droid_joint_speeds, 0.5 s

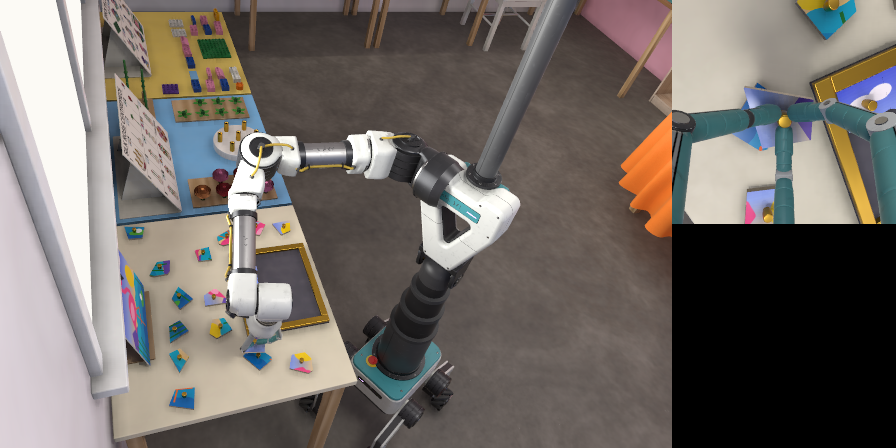R joints 98 38 -113 89 -91 84 41, 530 -212 70, -8 -25 -97, -98 -15 12, 7, tips 0 -9 199, 9 5 199, -10 6 200. Torso joints 331. Base. Camera 1061 311 1328, -58 -39 -72, -67 72 16

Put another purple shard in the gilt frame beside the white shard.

[0.00, 0.54, -0.04, 0.44, 0.19, -0.14, 1.57, 1.00, 0.000, 0.000, 0.000, 0.000, 0.000, 0.000, 0.000, 0.000, 0.000, 0.000, 0.000, 0.000, 0.000]
